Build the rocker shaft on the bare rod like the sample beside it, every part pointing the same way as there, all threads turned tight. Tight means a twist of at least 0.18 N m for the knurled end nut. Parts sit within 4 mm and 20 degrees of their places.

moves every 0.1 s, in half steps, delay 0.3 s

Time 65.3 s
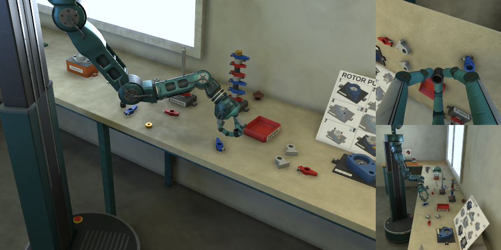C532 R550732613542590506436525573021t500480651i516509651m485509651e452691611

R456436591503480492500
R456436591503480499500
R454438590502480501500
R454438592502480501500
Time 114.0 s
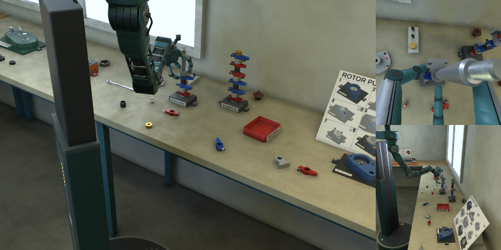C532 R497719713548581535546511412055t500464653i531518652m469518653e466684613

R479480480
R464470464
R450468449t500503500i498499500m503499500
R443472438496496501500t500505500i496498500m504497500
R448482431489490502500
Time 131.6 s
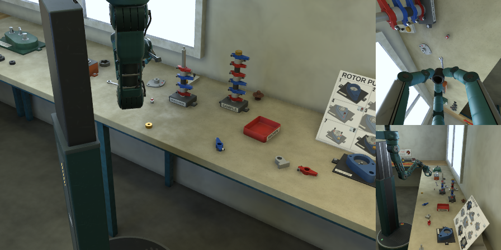C532 R456700694498581558408522467021t500482652i517510652m484509652e453690599

R594446545485532506500
R596464558475532504500
R589478560467530503500
R577486554463526502500
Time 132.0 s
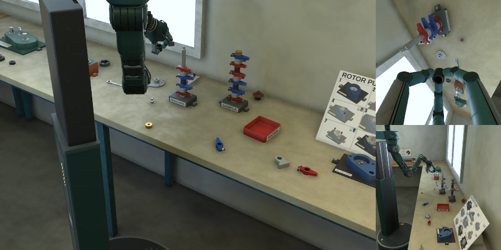C532 R475683699506582556402517486021t500482652i517510652m484509652e456683615

R556488540468520502500
R536492525477512500500
R518496510489506501500
R506498502498502499500
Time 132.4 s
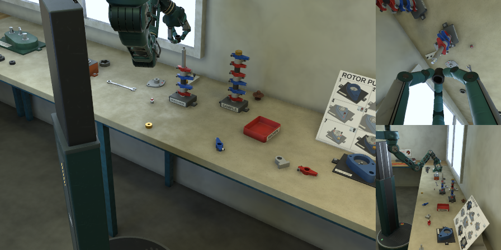C532 R494678711514593534401513504021t500482652i517510652m484509652e464665637

hold
hold
hold
hold
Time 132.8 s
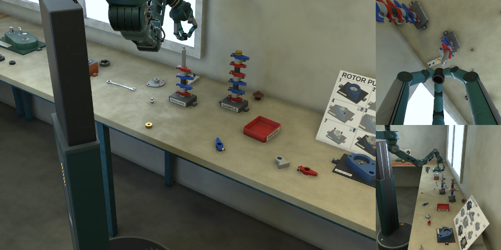C532 R499677714515596523401513509021t500482652i517510652m484509652e467656644

R500518500495500502500
R500536500492500506500
R500544500492500506500
R500544500492500504500
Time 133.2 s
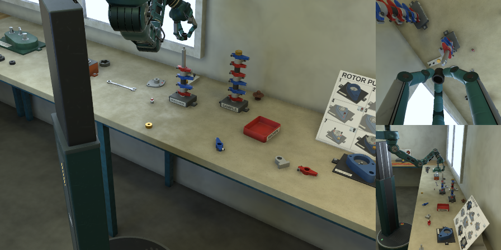C532 R499678714515596523401513509021t500482652i517510652m484509652e466656644

R500540500
R500534500
R500536500i486493493m514493493
R500542500i486493493m514493493
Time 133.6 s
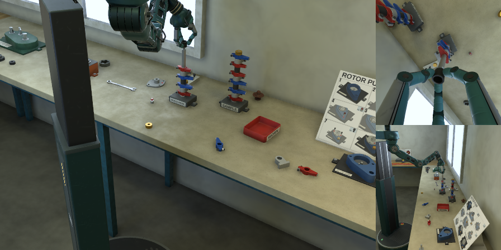C532 R499687714512598517401510508021t500482652i517510652m484509652e467656644

R501550498i486493493m514493493
R500556500i486493493m514493493
R500560500i486494493m514493493
R500556500i486494493m514493493
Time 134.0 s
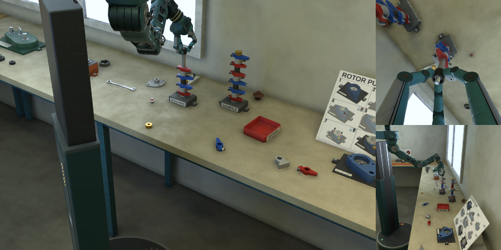C532 R499695714512598517401511508021t500482652i517510652m484509652e467658643

R501544498i486494493m514493493
R500530500i486494493m514493493
R500516500i486494493m514493492
Ri486494493m514493493
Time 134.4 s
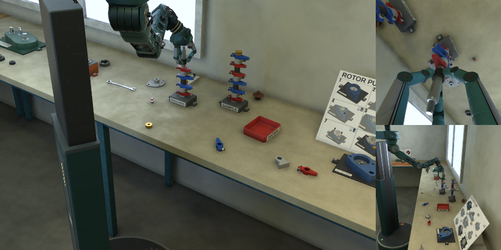C532 R499707714512598517401511508021t500482652i517510652m484509652e467661641

Ri486494493m514493493
Ri486494493m514493493
Rt500507497i489495495m511495495
Rt500502499i496498498m504498498
Rt500499500i501500500m499500500
Rt500499500i501501500
Rt500498500i501501500m499501500
Rt500498500i502501500m498501500
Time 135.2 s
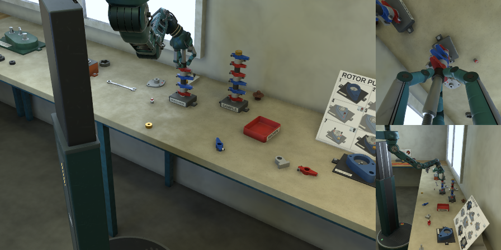C532 R499710714512598517401511508022t500481652i517510652m483510652e467662640

Rt500494500i505503500m494503500
Rt500490500i508505500m491505500
hold
hold
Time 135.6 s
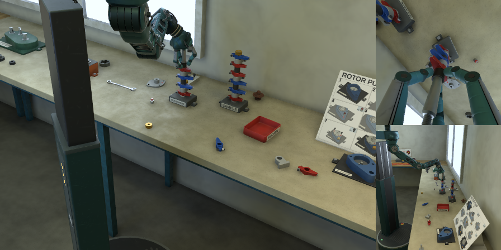C532 R499710714512598517401511508027t500479652i519511652m481511652e467662640

hold
hold
hold
hold
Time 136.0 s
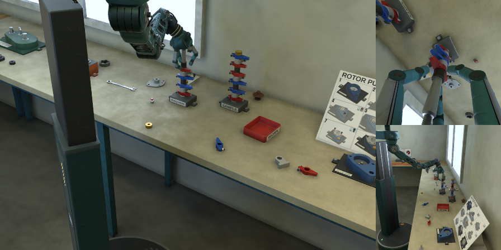C532 R499710714512598517401511508045t500469652i527516652m473516652e467662640

R500476500
R500448500
R500422500
R501410498
R501404498
R501406498
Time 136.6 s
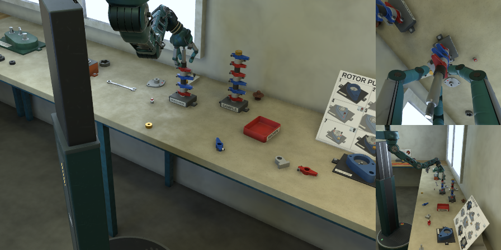C532 R499705714512598518401511508046t500469652i527516652m473516652e467661641

R501420498
R500440500
R500468500
hold
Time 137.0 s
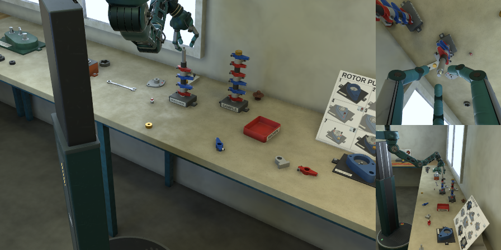C532 R499686714512598518401511508046t500469652i527516652m473516652e467656644

hold
R500500500
hold
B500500495
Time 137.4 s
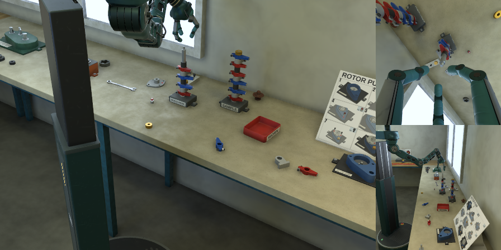C532 R499678714512598517401511508046t500469652i527516652m473516652e467652646

B500500487
B500500476
R503500499 B500500466
R505500498 B500500456
B500500448
B500500441
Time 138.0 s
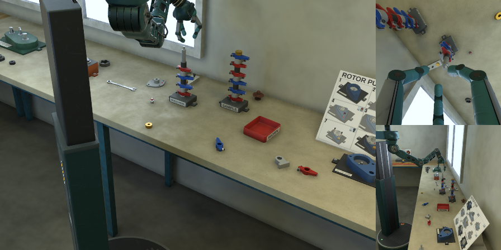C532 R504678712512598517401511511046t500469652i527516652m473516652e470652645

B500500435
R501500498 B500500429
B500500424
B500500420
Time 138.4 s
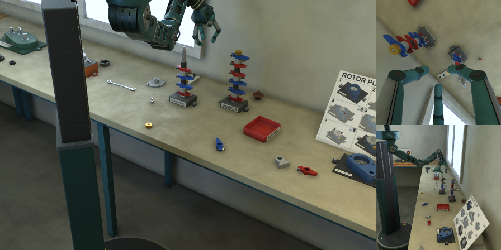C532 R525678701515598515404511526046t500469652i527516652m473516652e482652640

B500500418
R501498498 B500500416
B500500417
B500500418
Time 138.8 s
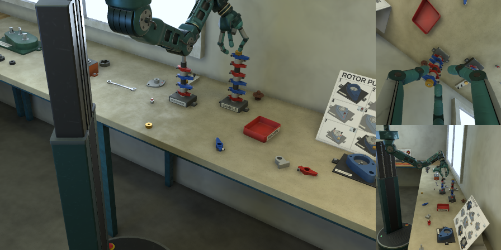C532 R553678679518598511412511546046t500469652i527516652m473516652e497653629

B500500421
B500500424
B500500428
B500500434
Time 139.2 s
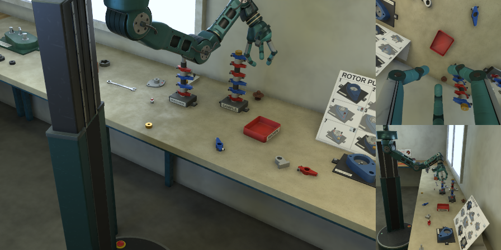C532 R577678648520598507426510566046t500469652i527516652m473516652e511653613

R499500502 B500500442
B500500450
B500500458
R499500502 B500500467
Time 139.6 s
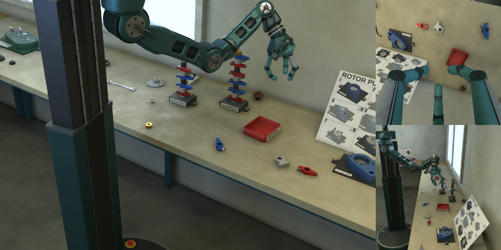C532 R591678617521598502441510580046t500469652i527516652m473516652e520653597

B500500477
R499500502 B500500487
R499500504 B503500495
B513500500
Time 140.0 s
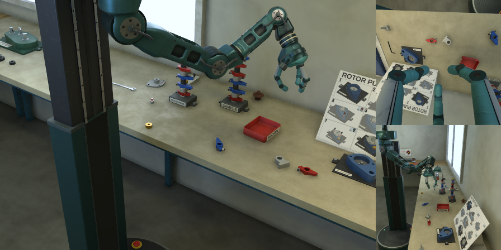C532 R597678597521598500452510587046t500469652i527516652m473516652e523652587

B529500502
B544500502
B552500502
B552500502
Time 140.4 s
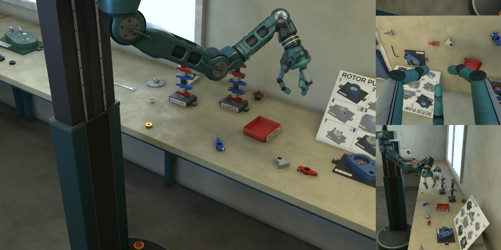C532 R598677593521598499454511588046t500469652i527516652m473516652e525652584

B544500502
R492496506500500500500 B530500501
R486492510 B513500501
hold
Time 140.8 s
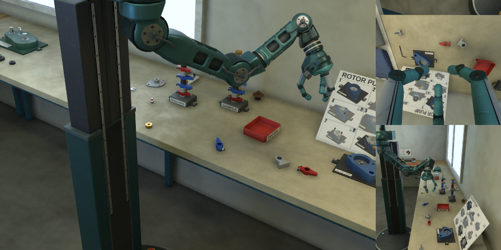C532 R616678582521598499454510588046t500469652i527516652m473516652e541652573

hold
hold
hold
hold
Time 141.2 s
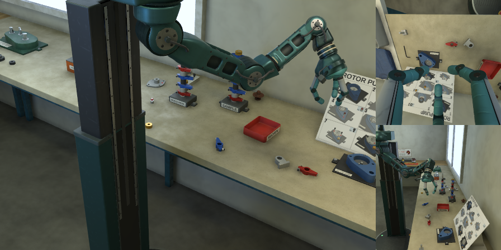C532 R622678578520598500454510588046t500469652i527516652m473516652e548652569

hold
hold
hold
hold
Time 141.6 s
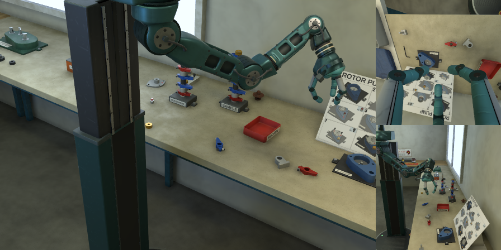C532 R622678578521598500454510588046t500469652i527516652m473516652e548652569

hold
R503506499
R501516498e500516500
R498532499e500534500
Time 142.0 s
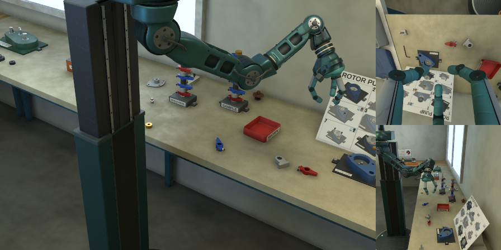C532 R621678579521598499454510588046t500469652i527516652m473516652e548652569

R497546501e500546500
R500554500e498548499
R502550501e498546499
R501546498e500544500
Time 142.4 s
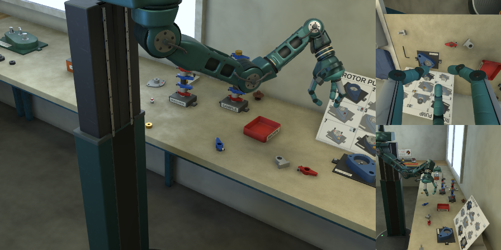C532 R622681578521598499454510588046t500469652i527516652m473516652e548656569

R500540500e500542500
R500536500e502540501
R500526500e504534501
hold
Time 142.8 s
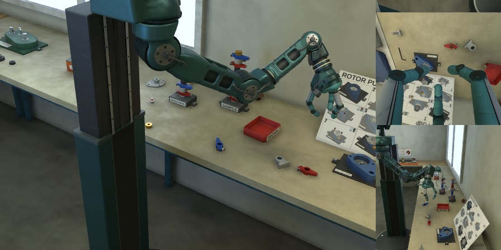C532 R622692578521598499454510588046t500469652i527516652m473516652e547666569

hold
hold
hold
hold
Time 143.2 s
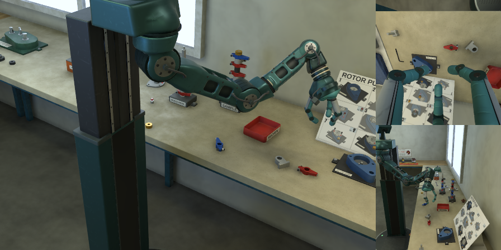C532 R622698578521598499454510588046t500469652i527516652m473516652e548672569

R497516501499492502500
R497536501496482505500
R497558503494470506500
R495576502493460508500
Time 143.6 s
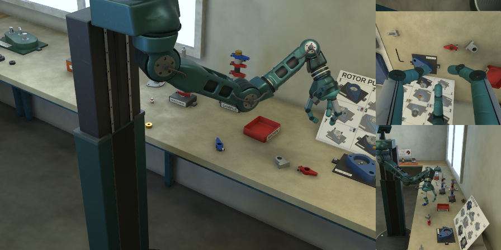C532 R622698578521598500453510588046t500469652i527516652m473516652e548672569

R492594504494450511500
R492606504494442513500
R492612504494440513500
R494610506495440513500
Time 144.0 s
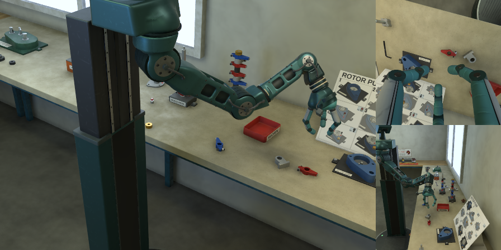C532 R621711579515599500433511573046t500469652i527516652m473516652e545678567

R494596506498446512500
R494582504499456508500
R495562502500468506500
R497540501501478504500
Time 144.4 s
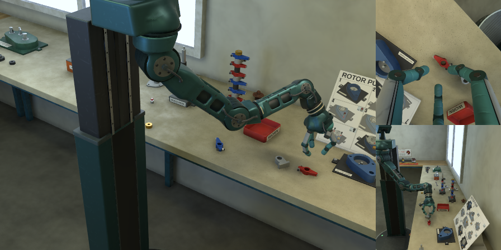C532 R619734580505600500407505538046t500469652i527516652m473516652e540686562

R500520500501488503500
hold
hold
hold
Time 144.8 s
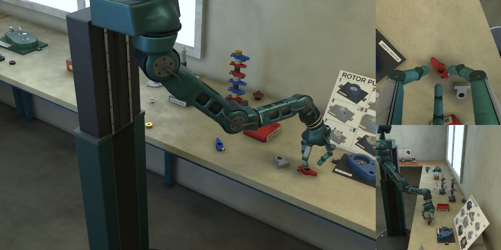C532 R618746581500600500401500517046t500469652i527516652m473516652e539688560

R499512502500496500500
R499526502500490500500
R499532502
R500532500500496500500t500501500i498499500m502499500
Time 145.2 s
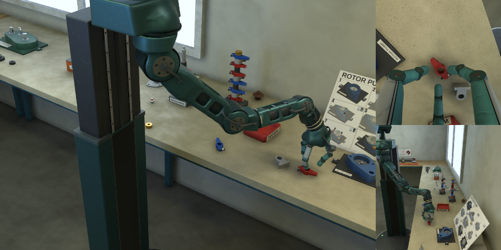C532 R618746581500600500401500516046t500469652i527516652m473516652e539688560

R500528500i497498499m503498499
R498524499t500505499i493496498m508495498
R500514500t500499500i500500501m501500500
Rt500503499i496498499m504497499
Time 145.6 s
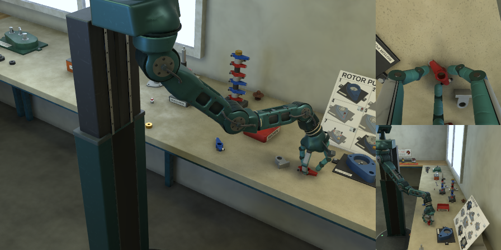C532 R618753581499600500401499511044t500470652i526515652m474515652e539688560

R500500500t500506498i492495497m508496497
Rt500509497i488493495m511494495
Rt500508498m510494496
Rt500505499i488493495
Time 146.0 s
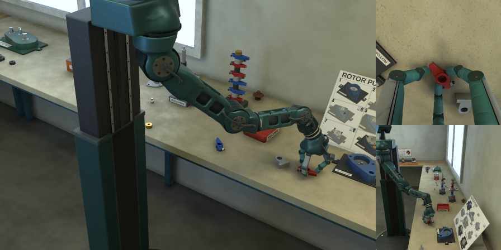C532 R618756581500600500401500511037t500472651i523513652m478513651e540687560

Rt500503499m509495496
Ri487493494m509495496
Rm510495496
Rm510496496
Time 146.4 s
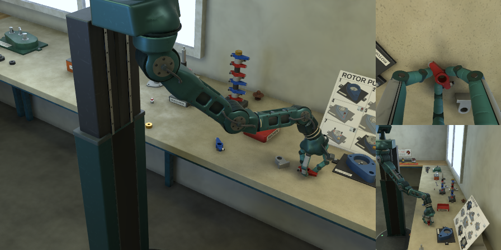C532 R618756581500600500401500511030t500478650i522513651m481511651e539687560

R500496500m510496496
R500478500i487493494m510496496
R500456500i487494494m510496496
R499432502501500496500i486494494m510497496
R496420505503502492500i486494495m510497496
R490418518509506480500t500502500i486494495m510497496
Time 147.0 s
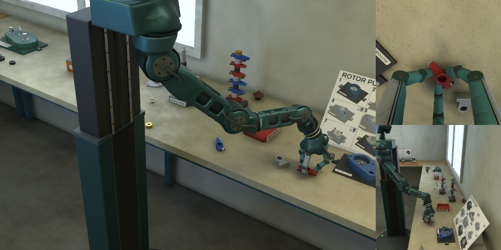C532 R618754581500600500401500511030t500478650i522513651m481511651e539688560

R483420532516510465500i486494494m511497496
R476426547524514453500i486494494m511498496
R472426558530516449500t500502499i486494494m511498496
R469422565533516452500i486494494m511498496
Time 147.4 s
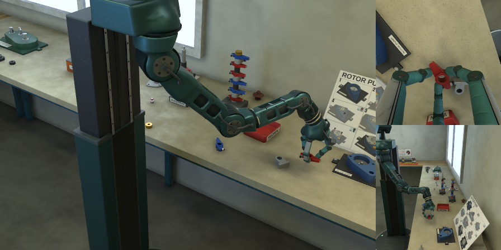C532 R617738583508600503401507513030t500478650i522513651m481511651e535692559

R469418572532518462500i486494494m511498496
R470416574527518482500i486495494m511499496
R474414576523516500500i486495494m511499496
R476412576520516509500i485495494m511499496
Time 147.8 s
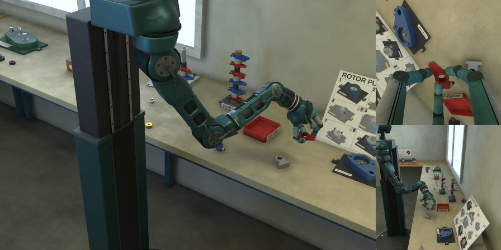C532 R612722595542589520411536528030t500478650i522513651m481511651e519702559

R474412576517516512500i486495494m511499496
R472412575517514512500i486495494m511499496
R471412572517514512500i486495494m511499496
R472416569517514512500t500501500i485495494m511499496
